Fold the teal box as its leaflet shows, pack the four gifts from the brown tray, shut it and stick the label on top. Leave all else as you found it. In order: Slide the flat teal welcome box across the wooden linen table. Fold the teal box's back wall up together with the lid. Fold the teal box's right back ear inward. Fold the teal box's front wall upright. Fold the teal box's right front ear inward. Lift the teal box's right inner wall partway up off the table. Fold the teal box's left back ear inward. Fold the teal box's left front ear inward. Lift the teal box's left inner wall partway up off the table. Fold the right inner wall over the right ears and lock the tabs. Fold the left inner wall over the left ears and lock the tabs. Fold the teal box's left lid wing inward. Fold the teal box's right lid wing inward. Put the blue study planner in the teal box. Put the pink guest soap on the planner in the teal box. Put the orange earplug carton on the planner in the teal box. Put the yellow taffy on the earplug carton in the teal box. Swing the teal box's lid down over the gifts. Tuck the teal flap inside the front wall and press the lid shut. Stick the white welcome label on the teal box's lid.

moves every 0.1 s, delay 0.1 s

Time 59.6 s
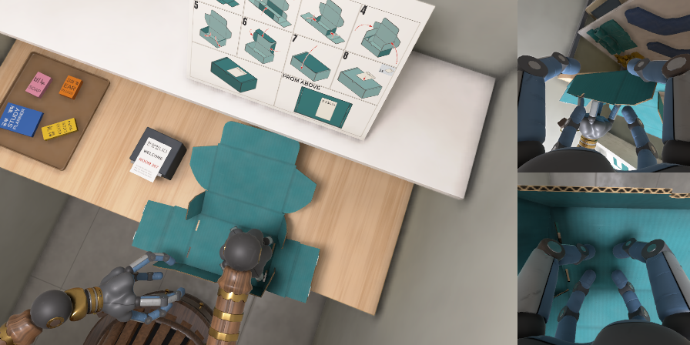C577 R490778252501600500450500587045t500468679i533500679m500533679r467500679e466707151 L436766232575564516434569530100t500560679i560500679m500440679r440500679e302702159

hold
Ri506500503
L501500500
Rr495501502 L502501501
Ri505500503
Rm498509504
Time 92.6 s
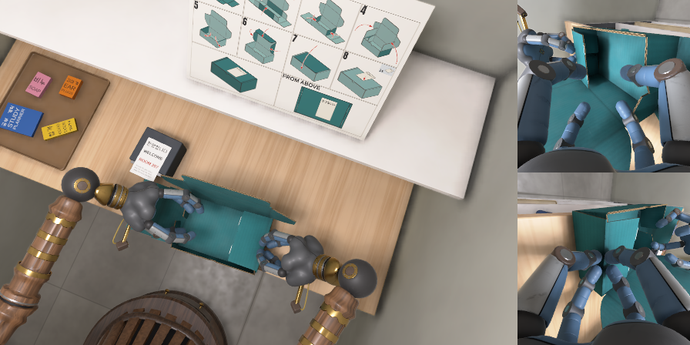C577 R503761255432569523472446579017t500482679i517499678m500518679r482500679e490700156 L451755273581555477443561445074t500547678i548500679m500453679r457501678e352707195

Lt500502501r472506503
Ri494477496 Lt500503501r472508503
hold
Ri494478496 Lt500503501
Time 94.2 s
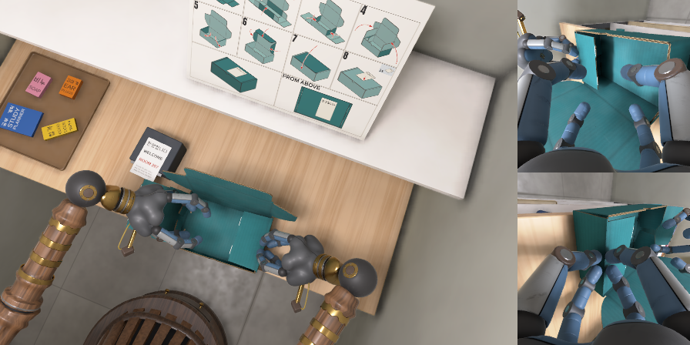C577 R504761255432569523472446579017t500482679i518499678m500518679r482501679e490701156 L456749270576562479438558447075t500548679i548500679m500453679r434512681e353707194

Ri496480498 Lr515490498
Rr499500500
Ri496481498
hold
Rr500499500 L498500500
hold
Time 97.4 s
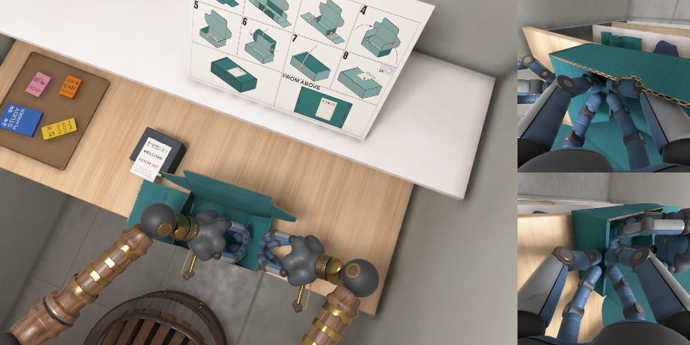C577 R504761255430567523473445579017t500482679i517498679m500518679r481500679e491700156 L484771259562577485428549451018t500520680i516500678m499482678r481501679e366704197

R498501498503500506500i499488499r501501500 L511504494i504501502m501499501
R498500498503500506500 L510501496i504500502
R498500498502500504500r501502500 L510500496
Rr501503500 L511500495i505497503m502496502
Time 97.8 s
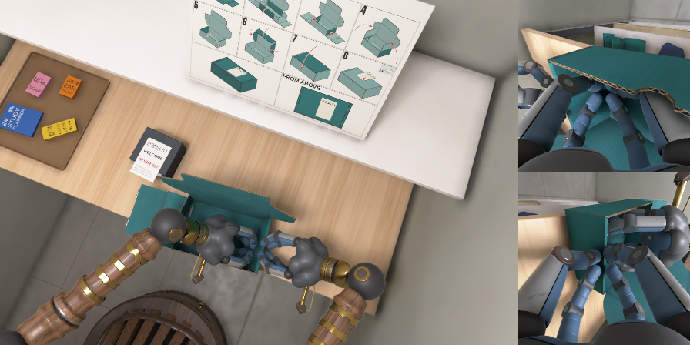C577 R504761255422557526481439577018t500481679i519493680m500518679r481498679e494699157 L490774256562577485428549451014t500518679i517503678m499485677r481500679e369703198

R495500500501500500500i497492497 L510501495i507495504m503494503
Rt500502499i497493497r501504500 L509501496i508495504m504492504
Rt500503499i496495497r501505500 L508501496i510494505m505490505
Rt500504499i496496497 Li511493506m506489506
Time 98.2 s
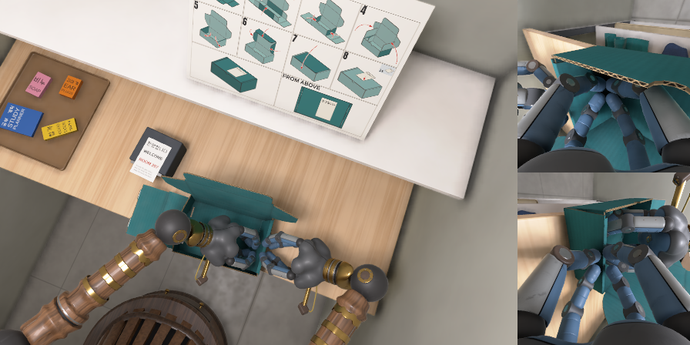C577 R505761254422557527481438576019t500480680i520492680m500518679r481498679e494699157 L492774255562577485428549451010t500518679i514506677m497488676r481500679e371703198

Ri495497497r502506499 Lt500501500i511492506m507487506
Ri495498496 Li512491506m507486507
Rt500505498i494499496r502506499 Li513490506m507486507
Ri493500496r502506499 Li513489506m507485507
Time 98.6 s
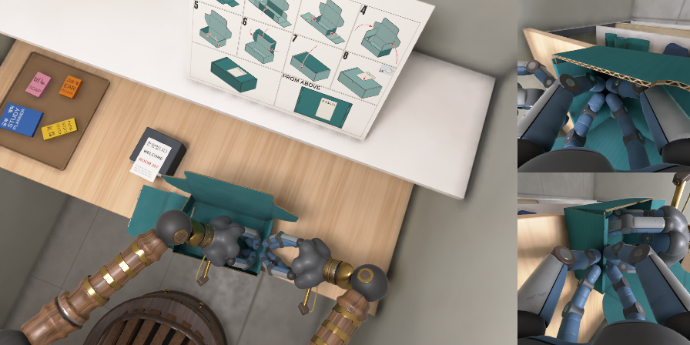C577 R505761254422557527481438576019t500480680i521493680m500518679r481499679e494699157 L493774255562577485428549451012t500518679i515505678m498487676r481500679e371703198

Ri493501497 Li512489505m507485506
Rt500504498i493501497 Li512491504m506486506
Ri492502497r503505499 Lm506486505
Ri492503497 L506498497
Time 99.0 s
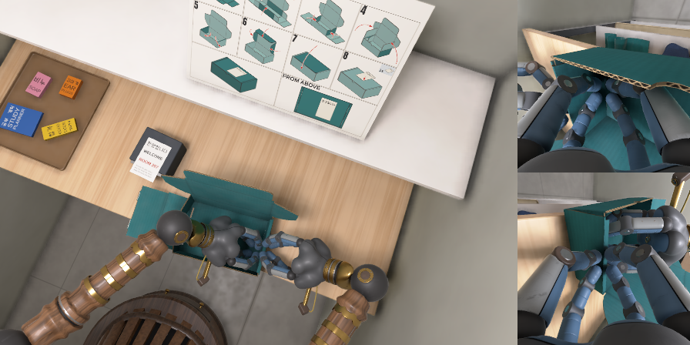C577 R505761254422557527481438576017t500482679i520496679m500518679r481500679e494699157 L493774255562577485428549451016t500519679i518500679m500483678r481500679e371703198

R491501500i493503498 L507498496
R490501500r503503499 L508497495m505487505
R490501501 L508496496i509495503
Ri497500498
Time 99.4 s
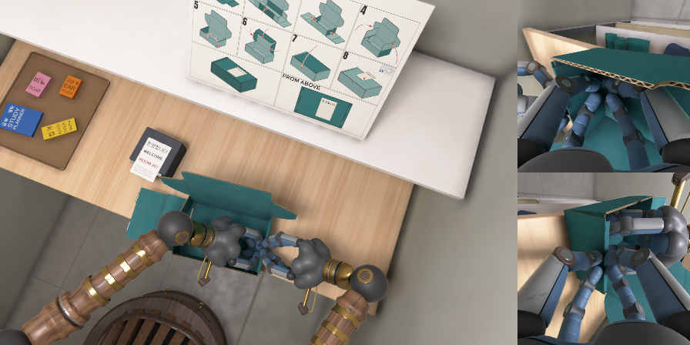C577 R505761254422557527481438576016t500483678i516500678m500518679r481502679e494699157 L493774255562577485428549451017t500519679i519498679m501482679r481500679e371703198

Rr503501498
Rt500501500i498499499 Li510495504
Ri499498499
Rr504500499
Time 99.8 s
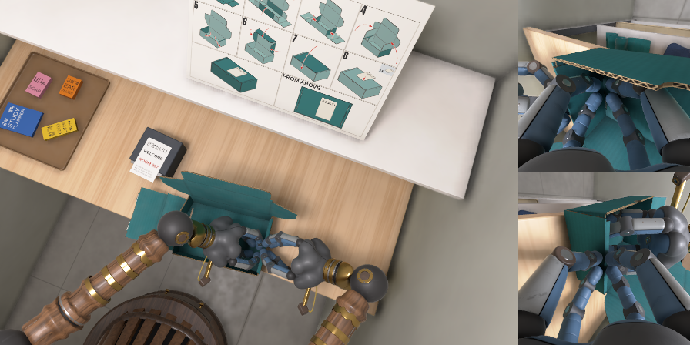C577 R505761254422557527481438576015t500483678i516501678m500518679r481502679e494699157 L494774255563577486429549450016t500519679i518499679m500483678r481500679e371702198

R491504501t500500501i500498499r504499499 Lm506486506
R492508501i500498500 L505498497m506485506
R494510500499500499500t500499501i500498500 L503497498
R495510499498500495500r502499500 L502497499i510495505
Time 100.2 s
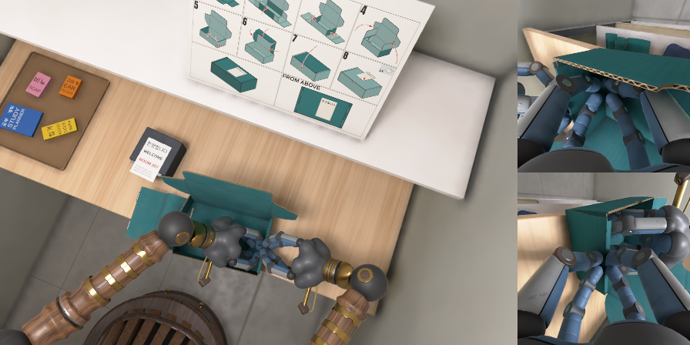C577 R505762254422557527481438576015t500485678i518502678m501519679r484501678e494698158 L494774255562577485428549450017t500519679i519499679m499482679r481500679e371702198

R495511499498500492500t500497501i498495499r500499500 L502497499i509496504m507486505
R495512499497500491500i498494500m498498499r499499501
R495512500497500493500m496497499r498500501 Li507498503m506489504
Rm495495499r497500501 Li506499503
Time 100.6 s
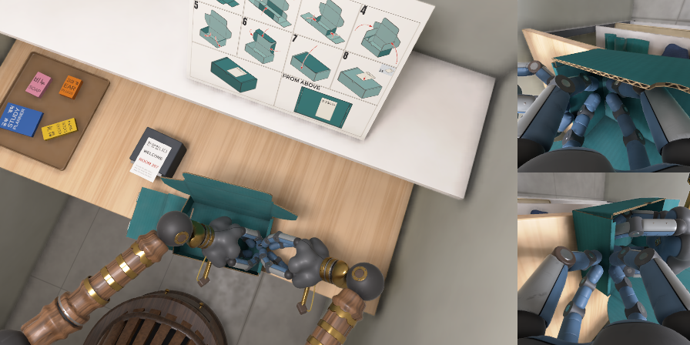C577 R506763254428565525475442578020t500482679i520506678m504522680r484500678e493699157 L493774255562577485428549451020t500519679i521497680m500479680r481500679e371702199

R494511500499500497500i496491500m494494498 Li505499502m506490503
Ri495490500m493493498 Li504500501m506491503
Ri495489500m492492498
Ri494488499m491492497 Lt500501500i505500501m506490503r499500500
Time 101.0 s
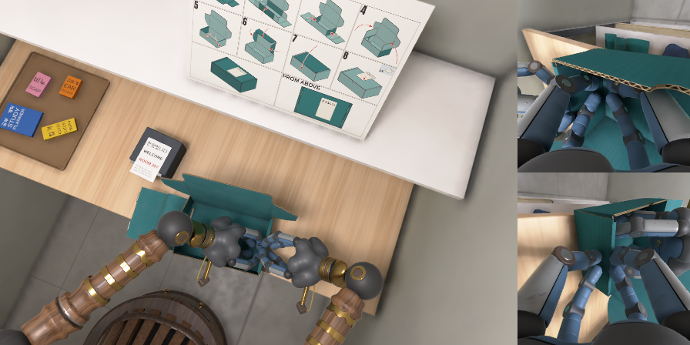C577 R506763254428565524474443578021t500482679i520506679m504522680r482500679e492699157 L493774255562577485428549451019t500519679i521498680m500480680r481500679e371702199

R494510500m491491497 L498493501t500507501i511500501m506483503r493500500
R494509499i494487498m490491496 L492488504t500512500i518500500m506476502r488500500
R494507499i494486498m490490496 L482481507501499503500t500516500i520500499m505470501r483500500
R495506499i494485498m490490496 L471474510502498508500t500517500i515501498m503467498r482500500
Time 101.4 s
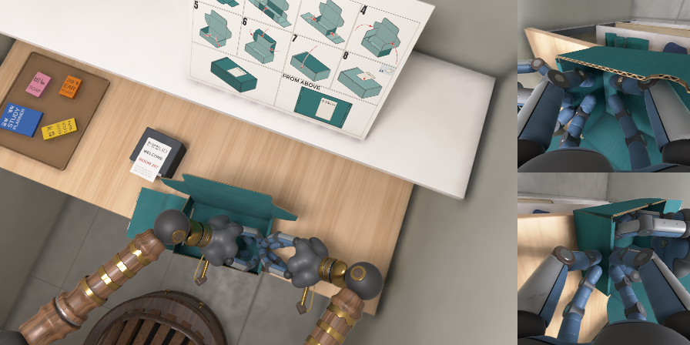C577 R506763254428565524474443578020t500482679i519505679m502521680r482500679e492700157 L491771256562577485428549451041t500528679i533499680m504467680r474500679e370703198

Ri495485498m490490496 L464470511503497512500t500518500i512501499m498477497r481500500
R496507499i495484498 L462467511504496514500t500514500i509501499m495495498r485500500
Rm491491496 L460469510504497514500m495505500
Ri496485499 L458471511503498512500i503500500m497508501
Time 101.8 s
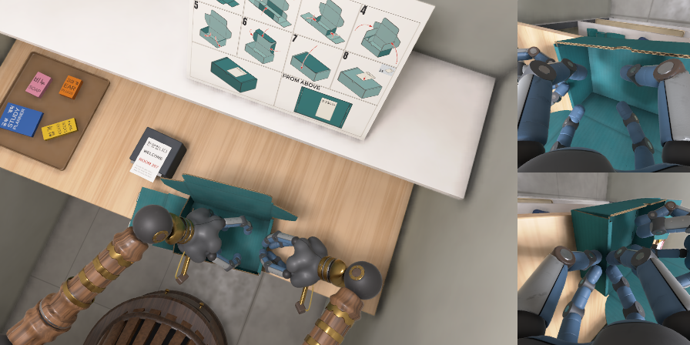C577 R505762254429566524474443578017t500482679i517501678m500518679r482500679e492700156 L476759260548587493423538449085t500548679i548500679m502443678r453500679e365705196

Ri497486499 L456473512502498510500
L455474512501499508500
L455475512501500507500
Ri498485499 L454476512501500507500m500501500
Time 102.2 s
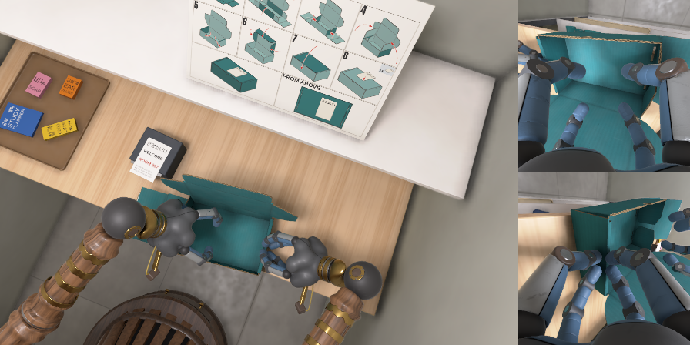C577 R505762254429566524474443578016t500482679i517501679m500518679r482500679e492700156 L457747265537593496420530449081t500550679i550500679m500449679r451500679e361706195

L453481512501500506500
Ri499485499 L451487513
L450497514499500500500
Rm491493496 L450508514498500496500
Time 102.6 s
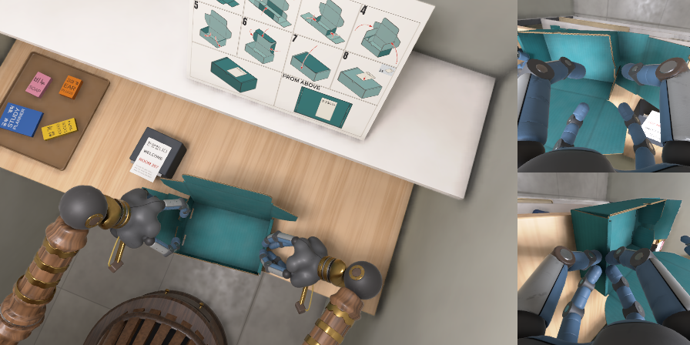C577 R505762254429566524474443578016t500482679i517500679m500518679r482500679e492700156 L437740270532595498418526449080t500550679i550500679m500450679r451500679e356707194

Ri500485499 L451514514498500493500
L451516514498500492500
Rr500501500 L451516514498501492500
Ri500485500 L452516514498501492500
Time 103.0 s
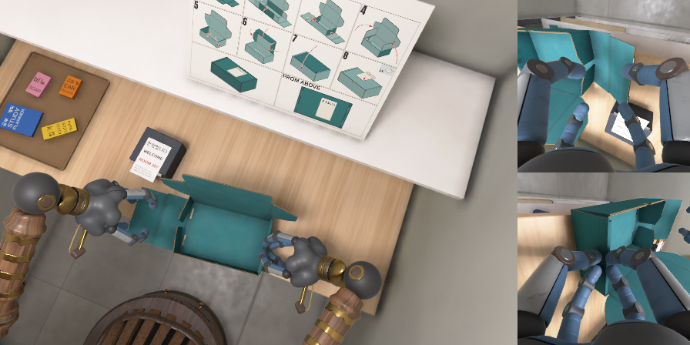C577 R505762255429566524474443578016t500482679i517500678m500518679r482500679e492700156 L416746276541591495421533449080t500550679i550500679m500450679r451500679e346709189

L457518512498500492500
Ri501485500m491494496 L465520509497500492500
L474525507497500492500
L481528505498500491500
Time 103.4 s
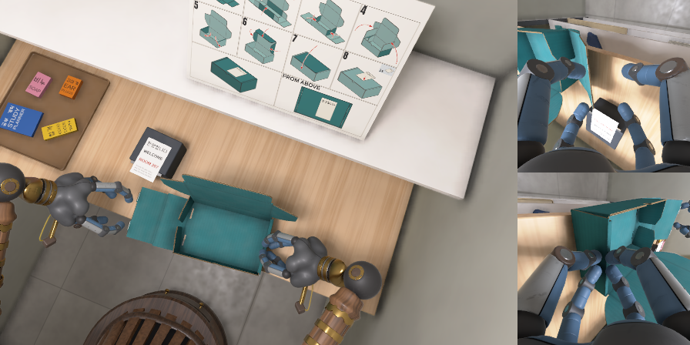C577 R505762254429566524474443578017t500482679i517500678m500518679r482500679e492700156 L400753280551585492425540448080t500550679i550500679m500450679r451500679e341709186

L489526502498500492500
Ri501485501r500502501 L496521500499500494500
Ri502485501 L499512500
hold
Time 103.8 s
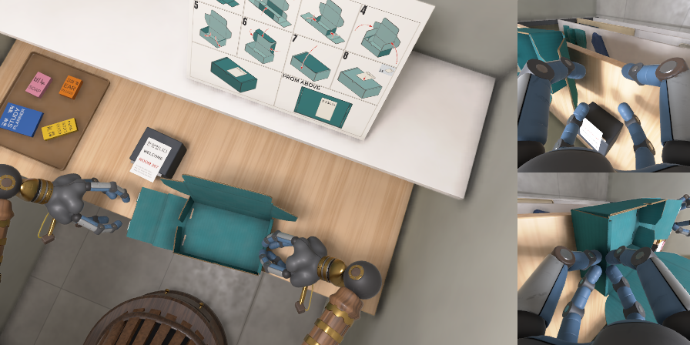C577 R505762254429566524474443578017t500482679i517500678m500518678r482500679e492700156 L395765282562578489430548447080t500550679i550500679m500450679r451500679e340709186

Rm490493497 L500500499500500500500
Rr499502500
Ri502485501 L500500500t500499500i499500500m500502500r501500500
L506503499499500498500t500493500i494500500m500507500r506500500
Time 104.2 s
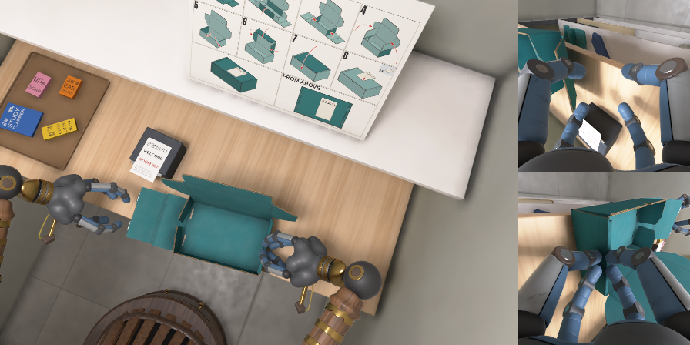C577 R505762254429566524474443578017t500482679i517500678m500518679r482500679e492700156 L395765282562578489430548447080t500550679i550500679m500450679r451500679e340709186

Ri503485501 L513507496499500495500t500488500i488500500m500513500r512500500
L519503494499501493500t500488500i488500500m500513500r512500500
L523495493499501494500t500488500i488500500m500513500r512500500
L526486493499500496500t500488500i488500500m500513500r512500500
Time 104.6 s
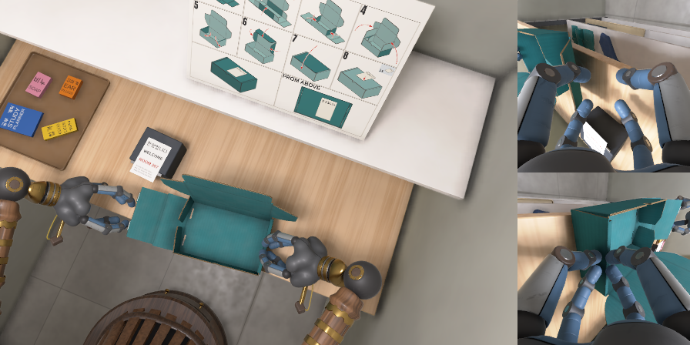C577 R505762255429566524474443578017t500482679i517500678m500518679r482500679e492700156 L402766280568573487433552447055t500537679i539500679m500462679r462500679e340709186

Rm490494497 L528481492t500488500i488500500m500513500r512500500
Ri504485502r499502501 L531479491500500501500t500488500i488500500m500514499r512500500
L533479490501500504500t500495500i488500500m500507499r512500500
L534481491501500504500t500495500i494500500m500506500r506500500
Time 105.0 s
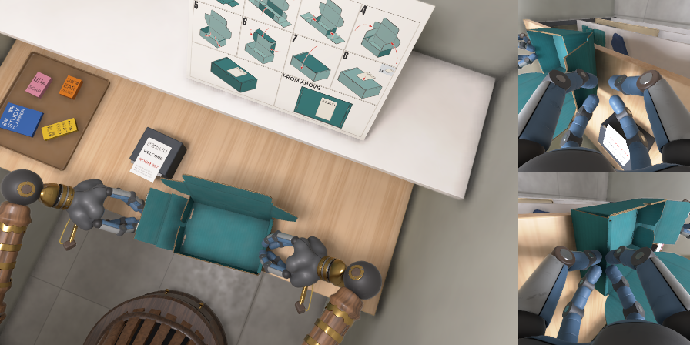C577 R505762254429566524474443578017t500482679i517500678m500518679r482500679e492700156 L415758277568572487434552446025t500523679i525500679m500478679r475500679e340709185

L535484490501500502500t500499499i498500499m500502499r502500499
L534495491499500497500t500493497i493500496m500508496r507500496
L531509492497500490500t500490495i487500492m500514492r513500492
Ri505485502 L527515493497501487500t500488494i483500491m500517491r517500491
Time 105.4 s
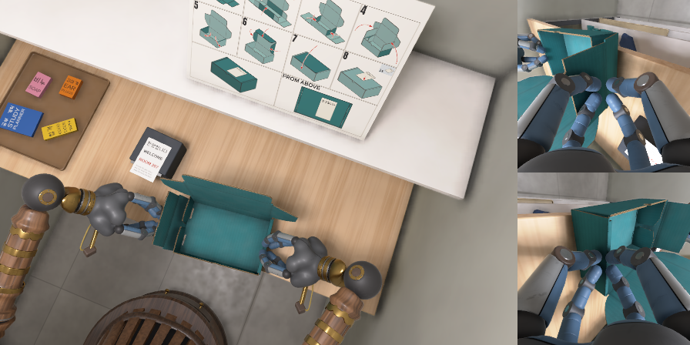C577 R505762254429566524474443578017t500482679i518500679m500518679r482500679e492700156 L428754274567574487433551447017t500519678i519500678m500482678r481500678e343709186

L522514495498501488500m500513493
L516510496498500492500t500498499i496499498m500505498r504499498
L512506496t500507504i509499505m500491505r492499505
Rm489494497r499502500 L507502497501500500500t500505503i506499504m500494504r494499504
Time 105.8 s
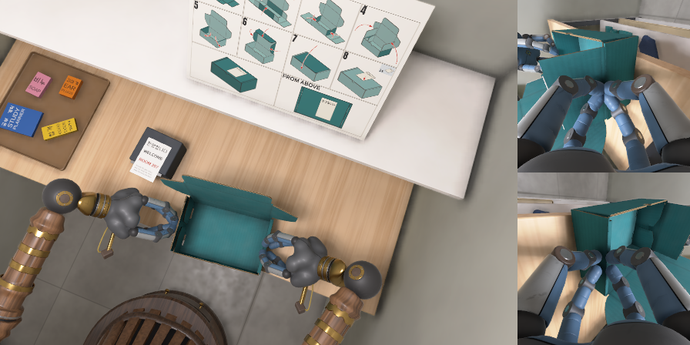C577 R505762254429566524474443578017t500482679i518500679m500518679r482500679e492700156 L438759271577562483441559445003t500512675i511501674m500490674r489501674e344709187

Ri505485502 L503501499501500501500t500502501i503499502m500497502r498499501
Lt500501501i506499504m500492504r498500501
Li507499505m500491504r498500501
Ri506485502 Li508499505m500490505
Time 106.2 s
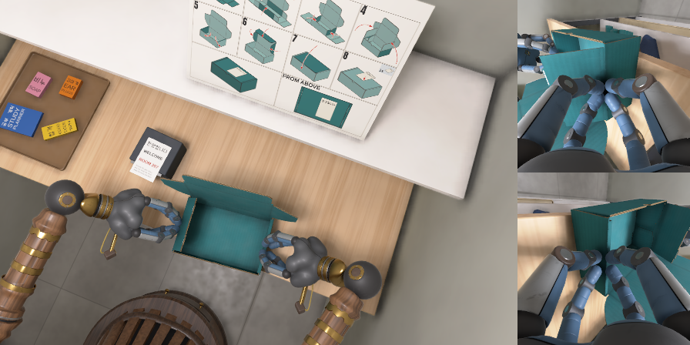C577 R505762254429566524474443578017t500482679i518500679m500518679r481500679e492700156 L440759271577562484441559445010t500517678i513500676m500488676r484500677e344709187

Li509499505m500490505
Rm489495497 L502500498i510500505m500490505
Rr500502500 Li511500505m500490505
Ri506486503 Li510500505
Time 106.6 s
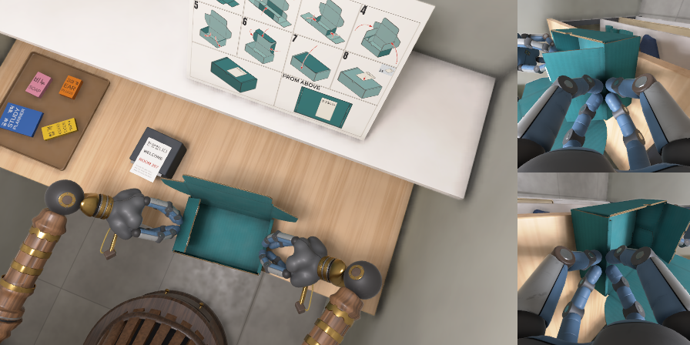C577 R505762254429566524474443578016t500482679i518500678m500518679r481500679e492700156 L440759271577562484441559445015t500518679i515500678m500483678r482500678e344709187

L504502498501500504500i510500505m500492504
L507505498502500508500
L507507497502500508500i509500504m500494503
L504510497502500506500
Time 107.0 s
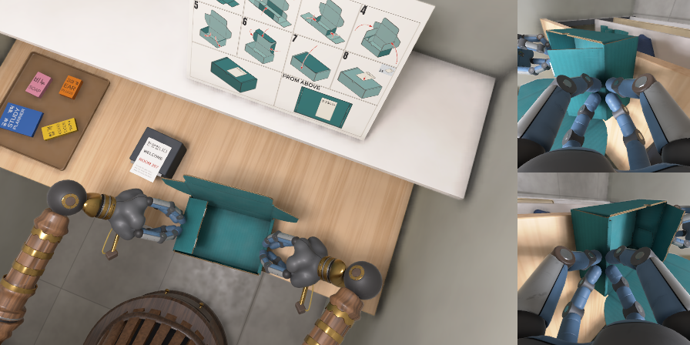C577 R505762254429566524474443578016t500482679i518500679m500518679r481500679e492700156 L440760271574566485438557446019t500518679i518499679m500479680r482500678e345709188

Rr501502500 L502511498501500504500m500501499
L500511498501500503500i508503504m500505497
Ri507486503 L499509498i505505503m500506497
Li501506501m499507497
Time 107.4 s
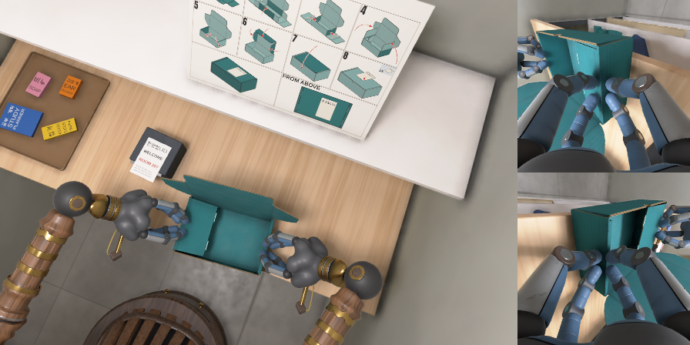C577 R506762254429566524474443578017t500482679i518500679m500518679r481500679e492700156 L441763271570570486435554447023t500518679i525497682m501476681r482500678e345709188

Rm489496497 Li498506500m498508497
Rr501503500 Li496506498m497509496
R497508499 Li494507498m497509496r500500501
R499502498 L499504498i493507497m497510496
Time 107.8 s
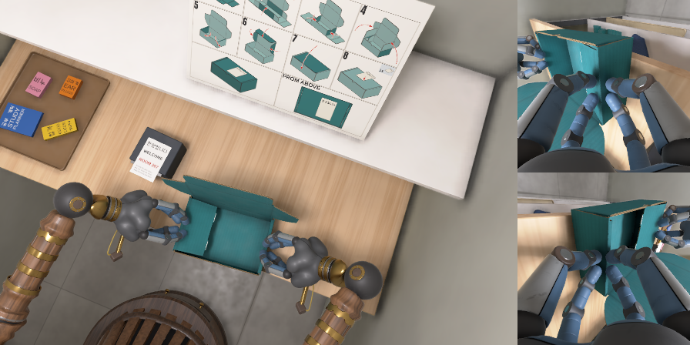C577 R506762254429566524474443578017t500482679i518500679m500518679r481500679e492700156 L441763271570570486435555447022t500518679i526497683m502477681r482500678e345709188

R501495497499501497500 L499504499i491508496m497511495
R506487497499501495500r502503500 Li490508495m496512495
R511479496499500494500m493495498 Li488507494m496512494r500498500
R507472497499500494500i499497499m501498500r501500500 Li487507493m495512494
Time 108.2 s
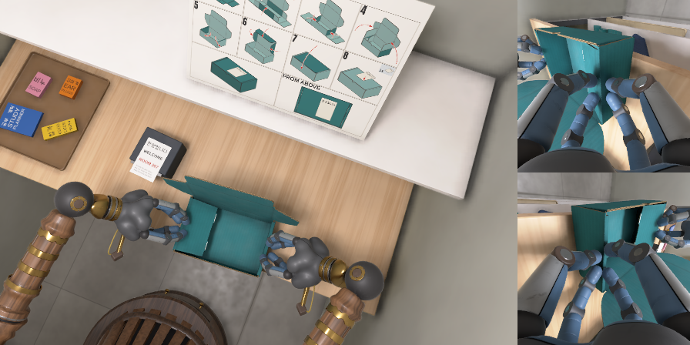C577 R506760254431568523472445579016t500482679i524490682m492517678r481501679e491700156 L442763271570570486435554447020t500518679i526499682m502478681r482501679e345709188

R494473500499500494500i495509498m503501501r501499499 L497505498i486507493m495513494
R479483504499499495500i494511498m504502501 Li484507492m494513493r500497500
R467496507500499496500i495511498m507502501r500499499 Li483507492m494514493
R458505510500499498500 Li482508491r500496500
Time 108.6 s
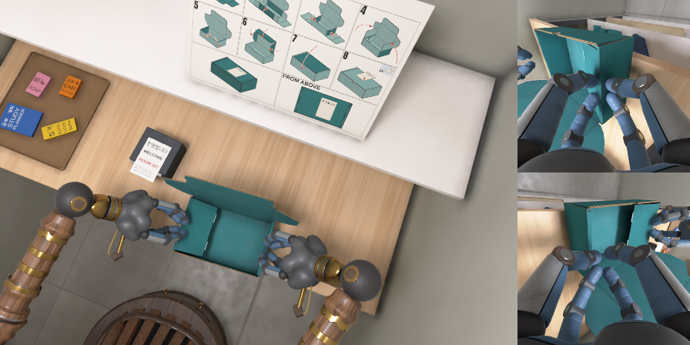C577 R504750254438575522467449580016t500482679i520496680m494517678r482501679e488702154 L442763271570570486435555447020t500518679i525499682m502478680r482502679e345709188

R452509512500498498500 Li481508490m494515492
R451511513e483505498 Li480508489m493516492
R451512514500500500500 Li479508489m493516491r500495500
R458512512 Li478508488m493517491
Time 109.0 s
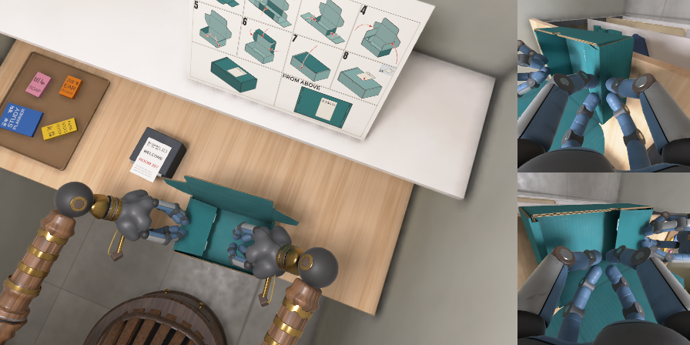C577 R483754260439577521464450579016t500482679i518500679m500518679r482500679e478705153 L442763271570570486435555447020t500518679i525499681m502479680r482502679e345709188

R465512510499500500500 Li477508488
R472513507 Li476509487m493517490
R478513505 Li476509486m492518490r500494500
R481513505 Li475509486r501494500
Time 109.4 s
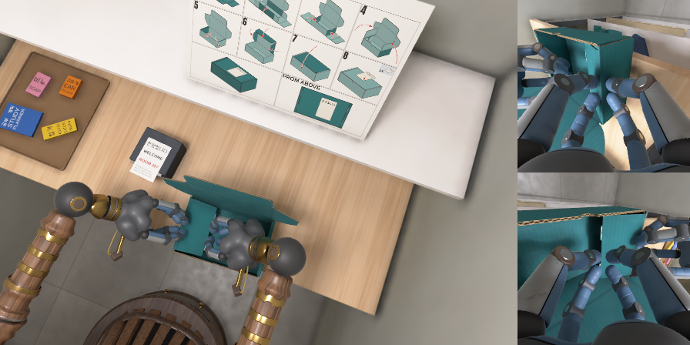C577 R469760263439577519464452580016t500482679i518500679m500518679r482500679e473706153 L442763271570570486435555447020t500519679i523499681m501479680r481502679e345709188

R482513504 Li474509486m492518490
R485516503 Li474509485m492519490r501493500
R489519503 Li474510484m492519489r502493499
R489518503 L497505499499500498500t500498500i473510484
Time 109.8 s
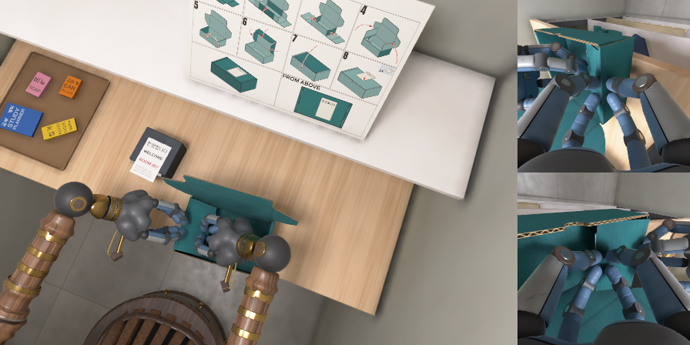C577 R462767265439577520464451580016t500482679i518500679m500518679r482500679e471706153 L442762271570570486435555447019t500519679i521499680m501480680r481502680e345709188

R487515503 L497503499498500495500i474510484r502492499
R487511503 L497502499497500493500t500498499m493518489
R486508503 L497501499497499492500m493517489r503492498
R486505502 L497499499498499492500i477510485r504491498
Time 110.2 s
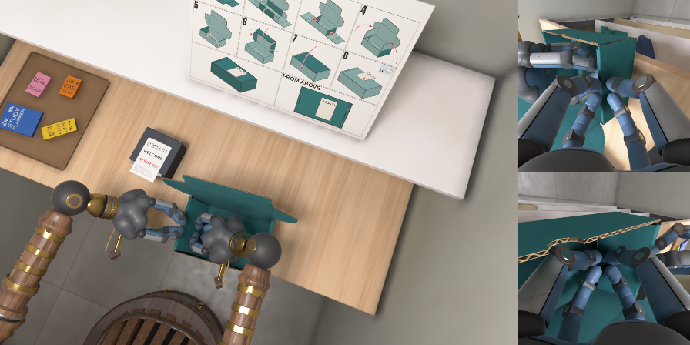C577 R457773267439577520464451580016t500482679i517500678m500518679r482500679e470706154 L441762271575564484439558445017t500520680i517499679m500483679r479502680e345709188

R487503502 L497499499498500492500
R488501502i503501501m501502501 L499498499499500494500t500496498i480510486m494514491r506490497
R487500502i505502502m502504502 Li482510487m495513491r507490497
R487500501i506503503m503506503 L502498498t500495498i483510488m495513492r508489497
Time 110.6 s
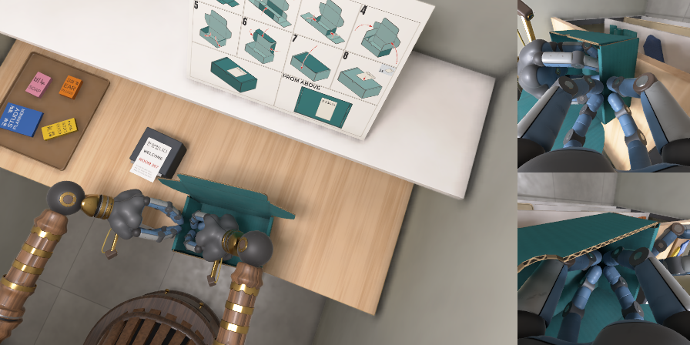C577 R453774268439577520464451580013t500482679i514498677m498514677r482500679e469707154 L440762271580558484444561444016t500520679i514499677m499485677r478502680e344709187

R488500501i508504504 Li483510488
Ri510505505m505509504 Lt500494498i484511488m495512492r509488497
Ri511507506m506510505 Li485511489m495512493r510487497
Ri512507506m507511505 Lt500493497m495511493r510487496
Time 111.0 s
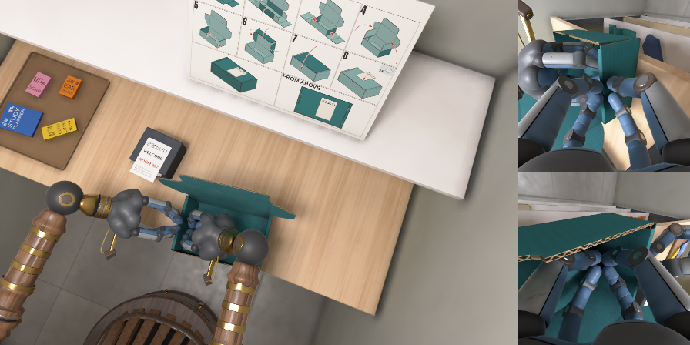C577 R451774269440577520464451580011t500482679i512496675m497513676r482500679e468707154 L439762271580558484444561444017t500521680i514499677m499484678r478503680e343709187

Ri513508507m507512506 Li486511489r511486495
Ri514509507m507513506 Lt500492497i486511490m495510494r511486495
R492500500i515509507m508514506 Li487512490
R490500500i516509507m508514506 L506500496t500491496i487512491r512485494
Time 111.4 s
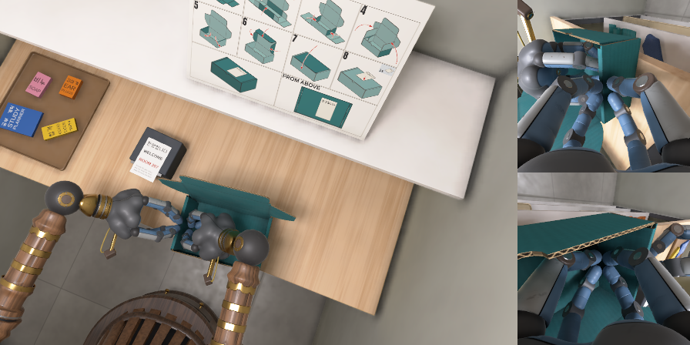C577 R451774269440577520465451580013t500482679i514498677m498514677r482500679e468707154 L439762271580558484444561444017t500521680i515499677m500484678r479502680e343709187

R489499500i516510507m508515506 L507500496t500491496i487512491m495509494
R489498500i517510507m508516507 L508500495i488513492m495509495r513485494
Ri517509506 Lt500491496m494508495r513485494
R491499500m507515506 Lr513484493
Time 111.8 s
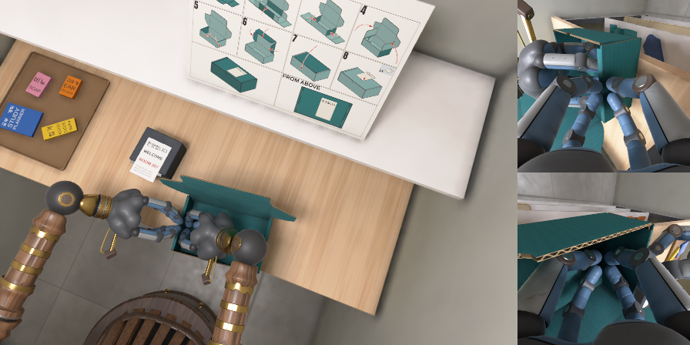C577 R450773269440577520464452580015t500482679i516500678m500516678r482500679e468707154 L440761271580558484445561443015t500519679i516499677m500484678r480501680e343709187

Ri517508506m507515506 Li488514493m494508495
Rm507516506 Li489514493r513485493
Li489515493m494508495
Ri517508506
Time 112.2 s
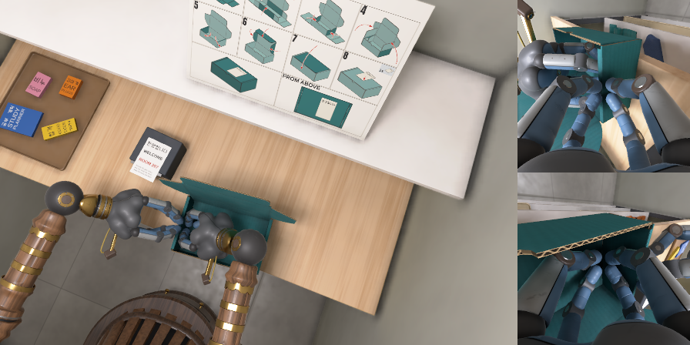C577 R450773269440577520465451580015t500482679i517500678m500516678r482500679e468707154 L439761271580558484445561443015t500518679i516498677m501483678r481500680e343709187

Ri518508506m507517506 Li490515494r513486493
L507501496i490516494
R492499499i518508507m507518507 L506504496i491516494m493507495r513486492
R493499499 L505507497
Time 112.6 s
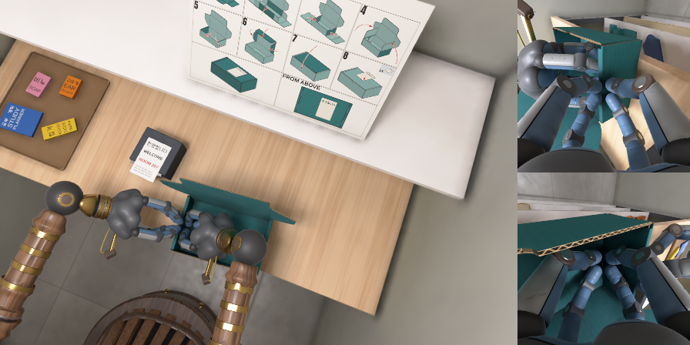C577 R450773269440577520465451580015t500482679i517500678m500517678r482500679e468707154 L439761271580558484445561443015t500518679i516499678m501483678r481499679e343709187

R495499499i518508507 L504509497501501501500i492517495m493507496
R496498498m507517506 L502511497502501506500t500495497m493508496r513488493
R496498498i517507506 L502512496503501508500i492519496
Ri515506505 L502514496503501509500t500501500i492520495r511491494
